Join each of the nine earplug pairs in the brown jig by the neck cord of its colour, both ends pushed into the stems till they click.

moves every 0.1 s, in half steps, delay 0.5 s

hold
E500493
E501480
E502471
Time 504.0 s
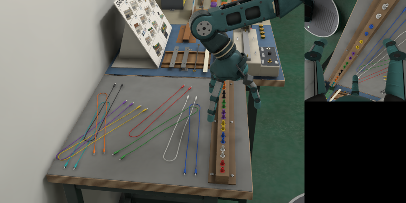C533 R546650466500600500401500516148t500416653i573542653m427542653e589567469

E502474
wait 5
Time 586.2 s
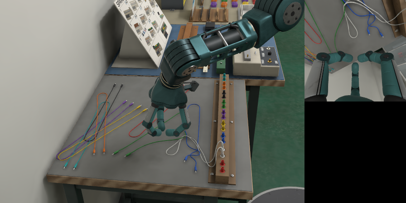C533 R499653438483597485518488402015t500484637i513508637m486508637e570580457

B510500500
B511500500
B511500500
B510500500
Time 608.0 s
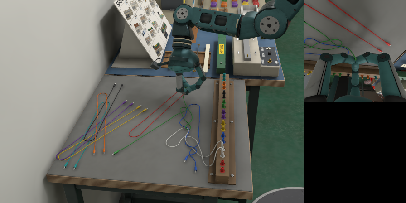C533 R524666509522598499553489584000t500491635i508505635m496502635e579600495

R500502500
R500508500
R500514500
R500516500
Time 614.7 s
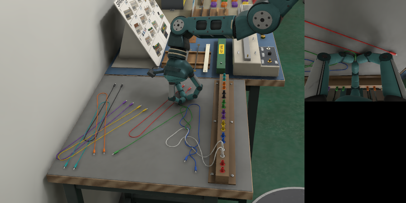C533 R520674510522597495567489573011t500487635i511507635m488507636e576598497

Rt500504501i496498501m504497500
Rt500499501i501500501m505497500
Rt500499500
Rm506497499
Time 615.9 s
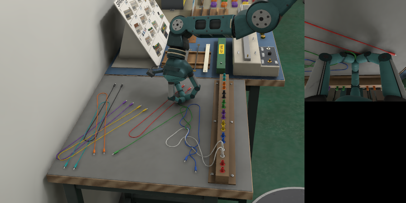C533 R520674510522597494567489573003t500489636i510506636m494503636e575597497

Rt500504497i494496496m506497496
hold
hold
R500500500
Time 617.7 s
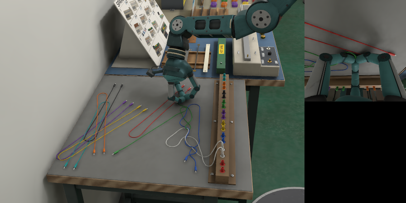C533 R520674510522597495567489573001t500490636i509505636m495503635e575598497

Rt500497502i504502502
R500498500
R500482500
R500466500
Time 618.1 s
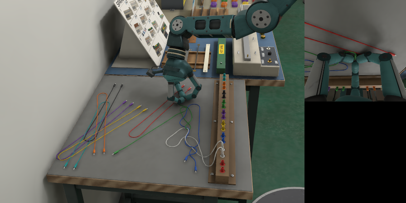C533 R520674510522597495567489573011t500486635i511507635m488507636e575598497

R500458500t500501500i499499500
R502460500t500502499
R500476500
R500494500
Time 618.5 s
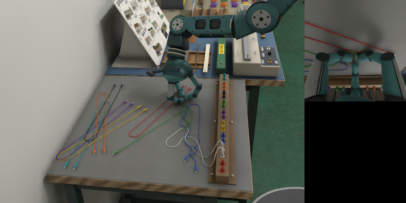C533 R520674510522597495567489573016t500483637i515508637m487508637e575598497

hold
hold
Ri499500500
hold
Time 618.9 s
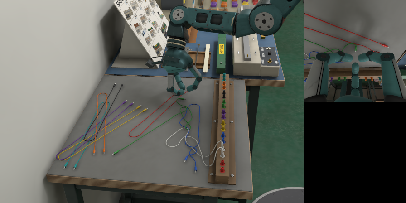C533 R520665510521598495567489573015t500484637i514508637m486508637e577599496

R498514500502506500500
R494532503502514500500
R494538503500516500500
R494532503500512500500
R498524500500508500500
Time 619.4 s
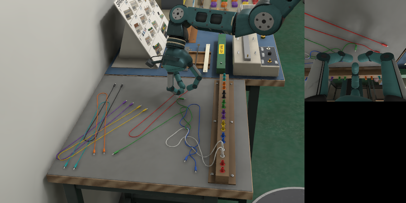C533 R520665510522597494567489573015t500485636i514508637m486508637e577599496

R500518500
hold
R502504500
hold
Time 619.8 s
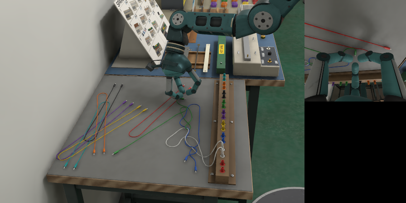C533 R519671511522597493573488568014t500485636i513508637m486508637e576598497

Rt500501501i499500501m502499500
Rt500504501i496498501m504497500
hold
Rt500504500i496498500m505497500
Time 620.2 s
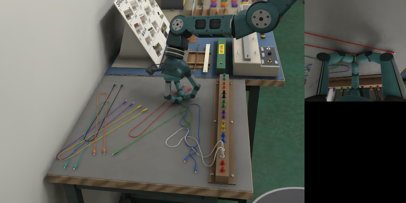C533 R518674511522597492575488565014t500485636i513507636m486508637e575598497

Rt500505500i496498500m505497500
Rt500499500i501500500
Rm505497500
R500506500m505497500
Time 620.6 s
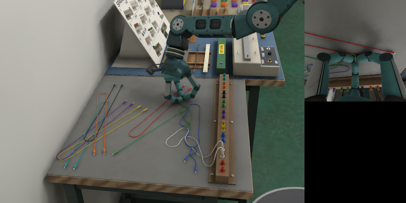C533 R518674511521597493575489565010t500487636i512507636m488507637e575598497

Rt500503499i496498498m501499499
Rt500505497i494496496m503499497
hold
Rt500505497i494496496m504498497
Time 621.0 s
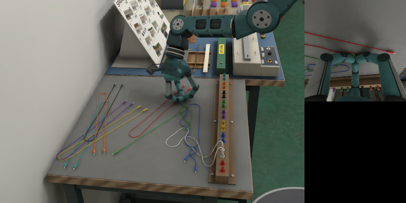C533 R518674511521597493575489565003t500490637i509505637m492504637e575598497

Ri493496496
Rt500506497i492496495m505497497
hold
hold
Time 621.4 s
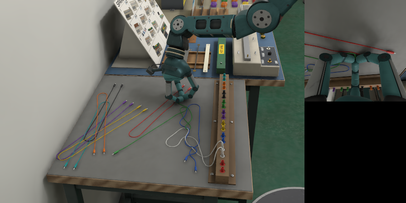C533 R519674511521597493575488565002t500489637i509505636m495503635e575598497

R498500500
hold
hold
R500502500
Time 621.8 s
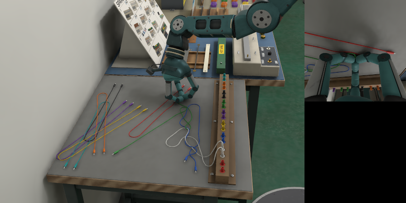C533 R518674511521597493575488565002t500490636i509505636m495503635e575598497

hold
R500500500
hold
hold
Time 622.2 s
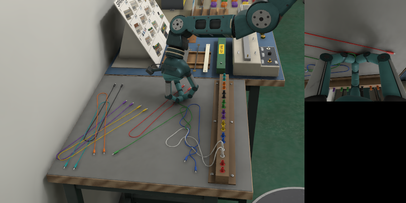C533 R518674511521597493575488565001t500490637i509505637m495503635e575598497

hold
Rm505497496
Rt500502497i496498496m501500498
Rt500497499i502501499m495503500
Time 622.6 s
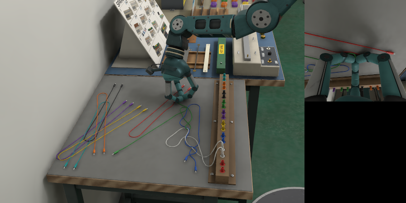C533 R518674511521597493575488565001t500490637i509505637m495503635e575598497

Rt500495500i504502500m492504502
Rt500495501i505503501m493504502
hold
Ri502501500
hold
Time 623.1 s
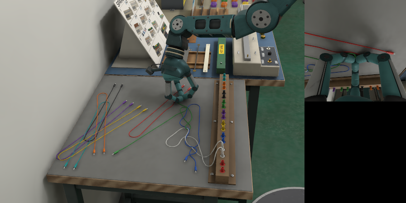C533 R518674511522597493575488565002t500490636i509505636m494503635e575598497

hold
R496504501
Rt500505500i496498500m504498500
R496504501
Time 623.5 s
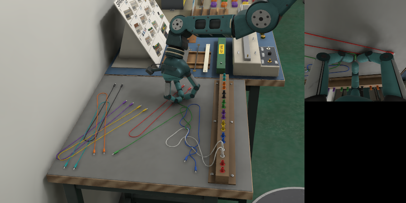C533 R518674511521597493575488565014t500485637i513508636m487507636e575598497

Rt500504501i496498501m504497500
Rt500504501i496498501m505497500
Rt500499500i501500500
Rm505497500
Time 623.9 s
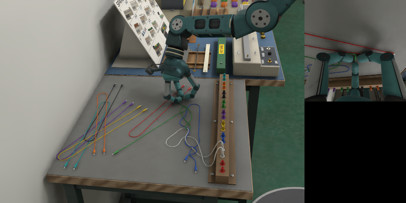C533 R518674511521597492575488565014t500485636i513508636m487508637e575597498

Rt500501499i499499499m501500499
Rt500504498i496497498m502499498
Rt500505498i494496497m503498498
Rt500505497i494496496m504498497
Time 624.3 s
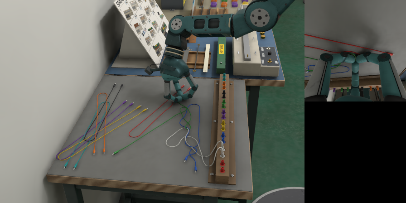C533 R517674511521597493575489565004t500490637i510506637m491505637e574597498

Rt500505497i493496496m505497497
Rt500506496i492496495m505497496
R502504498500500500500m506497496
hold
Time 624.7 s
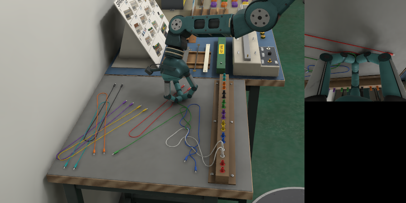C533 R517674511521597493575488565003t500490636i510506636m493504635e574597498

R502504498
hold
hold
R500494498
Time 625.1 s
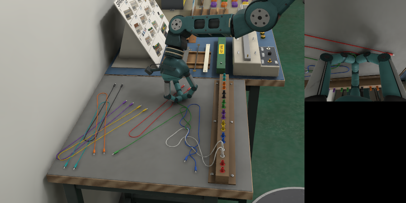C533 R517674511521597493575489565002t500490636i509505636m494504635e574597498

R502480498
R500458500t500505497m505497497
R504440497t500504497i495497496m504498497
R520426487498508498500i494497496
R542426471495520497500t500505497m505497497
R571450450493534493500t500506496i493496494m505497496
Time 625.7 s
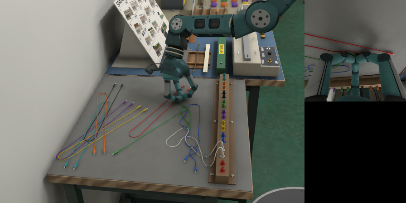C533 R517673511521597493575489565002t500490637i509505637m494504635e575597497

R594478432490544491500
R605492424490548489500
R603494424490548488500
R598494429489544486500
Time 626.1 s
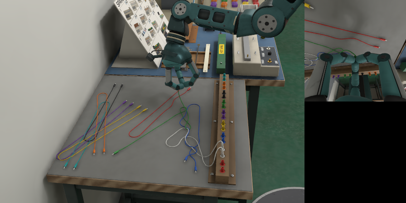C533 R520659509521597491578489562002t500490637i509505637m494504635e579600495

R585498437489540486500
R560508456494528489500
R536516474497516492500t500505497i494496496m505497497
R516512489t500504497i495497496m503498497
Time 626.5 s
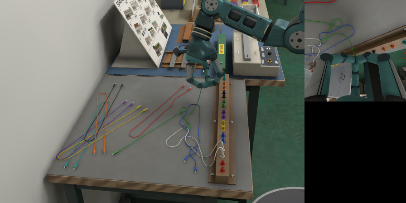C533 R540654495521595478593487535002t500491637i509505637m494504635e599609485

hold
R498500500498500498500
hold
R500500500500500500500
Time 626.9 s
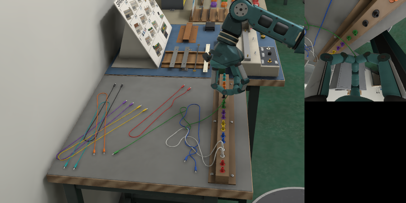C533 R556654483522592468598481511002t500491637i509505637m494504635e618612475

R498502500
R480508503
R461516507
R463530506
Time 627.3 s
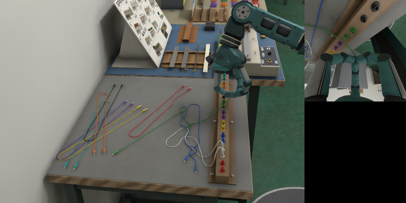C533 R557655482523591466597479509002t500491637i509505637m494504635e620612474

R474540504
R488534502t500505497i494497496m504498498
R498524500i493496495m505497497
R502516500i494497496m504498498
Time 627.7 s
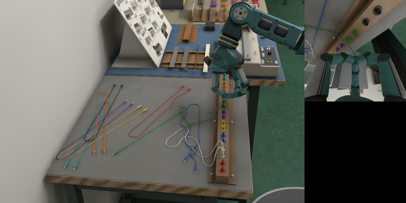C533 R554657482523591466597479509002t500491637i509505637m494504635e618612475

R502514500t500504497m504498497
R502516502i494497496m505497496
R502518502t500505498i493496496
R501516504t500505498m506497496
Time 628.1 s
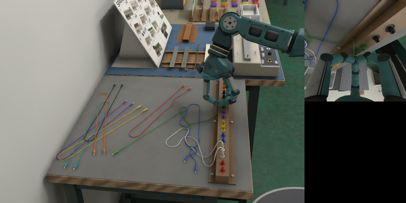C533 R550663483523591466597479510002t500491637i509505637m494504635e614612477

R499514506
R498510511t500505497
R494508513
hold
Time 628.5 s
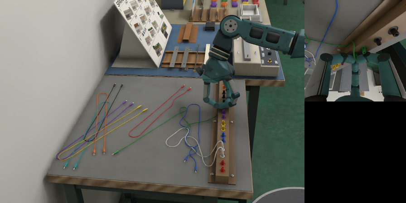C533 R550666483522592466598480510001t500491635i509505636m494504636e614612477

hold
R497502509t500507496i491495494m507496493
R499496504t500512492i486492488m513492487
R501486504500502500500t500515489i481489483m518490482
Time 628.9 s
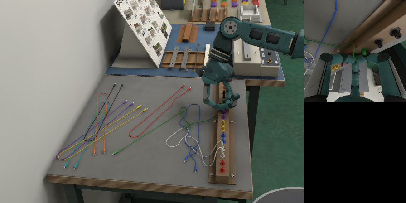C533 R550667483522591466597480510001t500491636i509505636m494504636e614612477

R501478504500500502500t500515488i481489482
R500468502501494506500t500515488
R502462500502484512500t500512491i484491486m514492486
R502474502504468526500t500511492i486492488m512493488
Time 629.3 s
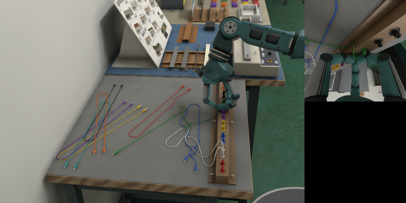C533 R550666483522592466597480510001t500491636i509505636m494504636e614612477

R503492504508454537500
R503500504511448539500t500512491i484491486m514492486
R503500504513446538500t500514489i482490484m516491484
R503500504516444536500t500515488i480489482m518490482
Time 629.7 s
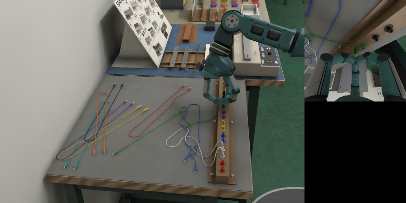C533 R549661483520593468598483512000t500491636i509505636m494503636e615612476

R503502504520446535500
R503502504524446533500
R502502502523448529500
R500500502520456523500
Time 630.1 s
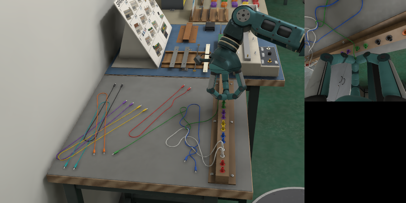C533 R550659484507597477592503540000t500491636i509505636m494503636e620612474

R501500504517468515500
R500500502510484509500t500514489i482490483m516491484
Rt500511492i486492488m512493489
hold
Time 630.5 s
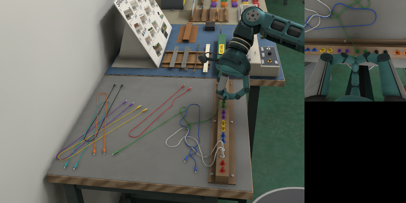C533 R550659485485599492560515578000t500491636i509505636m494503636e625611470

hold
R500480500497506496500
R500460500490516491500
R498468498478542477500
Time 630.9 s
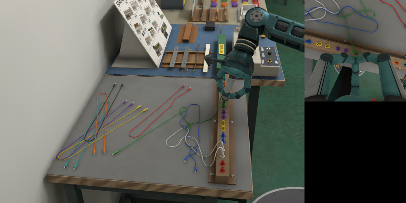C533 R550659486475597498542512590000t500491636i509505636m494503636e628611469

R495486497469566463500
R495496495467578451500t500512491i485491486m513492487
R495500495471584446500t500513490i483490484m515491485
R495502493479580445500t500514488i481489482m517490483
R495506495485570448500t500515488i480489481m517490482
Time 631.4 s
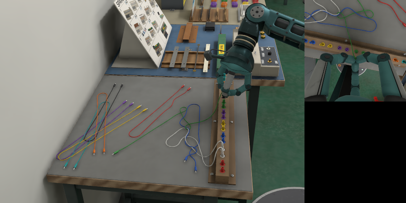C533 R550655486478598496548514587000t500491636i509505636m494503636e627611469

R497520496492546463500
R499532496497524480500
R502524498t500514489i482490483m516491484
Rt500511492i486492488m512493489
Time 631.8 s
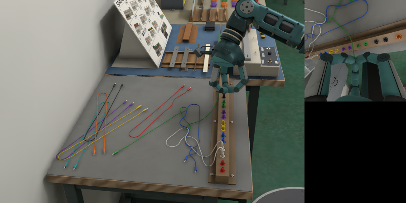C533 R550653484505598479589505545000t500491636i509505636m494503636e619612474

hold
hold
R500516498500502500500t500510493i487492489m511494490
R500532498t500508494i489494491m509495492
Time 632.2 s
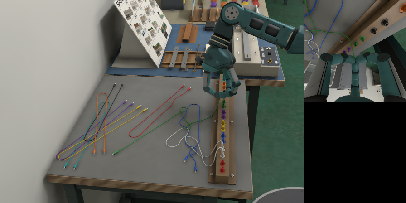C533 R549657483523591466597480510000t500491636i509505636m494503636e613612477

R502532498t500507496i491494493m507496494
R502524500t500506496i492495494m506497495
R502516500t500505496i493496494m505497495
R500512500t500505497i493496495m504497496
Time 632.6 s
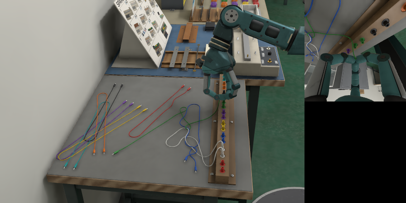C533 R550658483523591466597480510000t500491636i509505636m494503636e613612477

R500510500i494496495
R500512500
R502514500
R500516502i493496495m505497495
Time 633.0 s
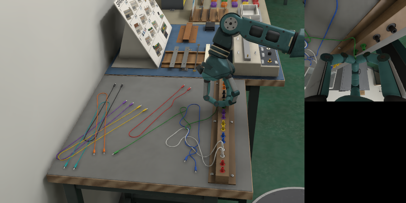C533 R550664483523591466597479509001t500491636i509505636m494503636e614612477

R499512504500500500500
R495508507
R494508511i493496496m505497496
R492506513
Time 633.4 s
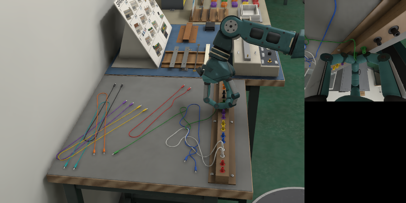C533 R550666483522591466598480509001t500491636i509505635m494503636e614612477

hold
hold
R495502507t500507496i491495495m507496494
R496496503t500511492i485491489m513492488
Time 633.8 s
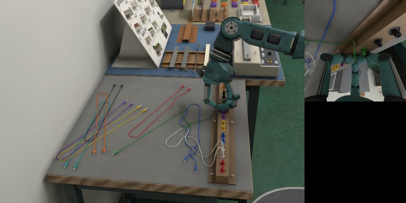C533 R550667483522592466598480509001t500491636i509505635m494503635e614612477

R498488500t500515488i481489483m518490482
R498478500i480489482
R498464502501496504500t500515488
R500460500502488510500t500512491i484491486m514492486
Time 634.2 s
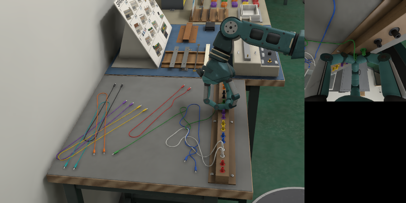C533 R550667483522591466598480509001t500491636i509505635m494504636e614612477

R502472502504472522500t500511492i485492488m512493488
R503490504508456535500
R503498504511446541500i484491487m513492487
R503500504513444540500t500513490i483490485m515491485
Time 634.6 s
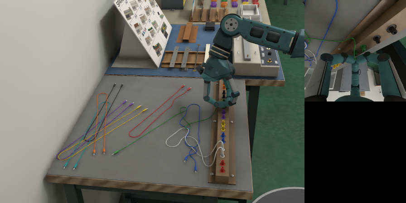C533 R550663483522592466598480509000t500491636i509505636m494503636e614612476

R503502506516444538500t500514489i481489483m517490483
R505502505520442535500t500515488i480489482m517490482
R503500506524444533500
R503502504523446531500
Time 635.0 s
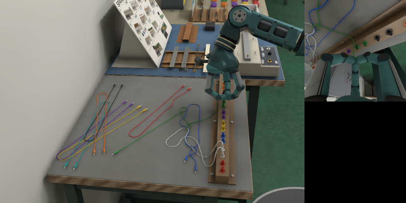C533 R550659483510596475594499533000t500491636i509505636m494503636e618612475

R501502504520456525500
R501500504517468515500
R500500502510482509500t500514489i482490484m516491484
Rt500511492i485492488m512493488
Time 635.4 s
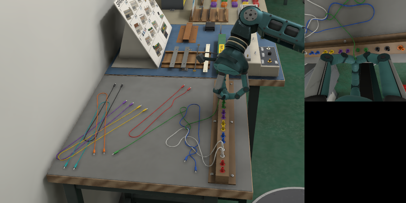C533 R550659485490599488570515570000t500491636i509505636m494503636e624611471

hold
hold
R497478507499502496500
R489462520501504492500
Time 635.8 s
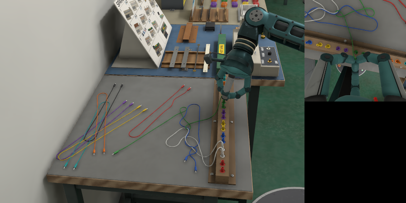C533 R550659486476597498543513589000t500491636i509505636m494503636e627611469

R470470554499510480500
R451486585496516466500
R439496608497520458500
R438502612499522456500t500512491i485491487m513492487
R444514603499520460500t500513490i483490485m515491485
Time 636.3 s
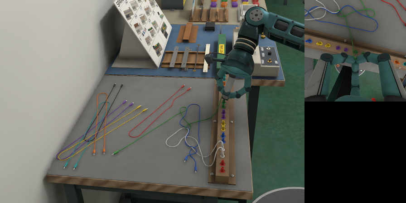C533 R550657486477597497543513589000t500491636i509505636m494503636e627611469

R455528583503516467500t500514488i481489482m516490483
R475546547503510481500t500515488i480489482m517490482
R492560513
R500562500
